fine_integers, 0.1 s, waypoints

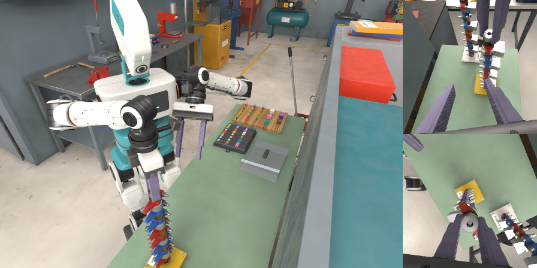R 570 -167 398, 0 0 -100, 99 -11 0, 29. L 512 -17 421, 46 -45 -77, -70 -71 -1, 56. Base. Camera 1020 -304 917, -68 45 -58, 55 83 0
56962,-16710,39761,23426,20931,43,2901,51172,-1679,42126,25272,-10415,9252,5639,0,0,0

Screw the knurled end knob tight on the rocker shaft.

56965,-16635,39811,25977,17668,46,0,51171,-1661,42131,25239,-10464,9218,5639,1,-4,-1
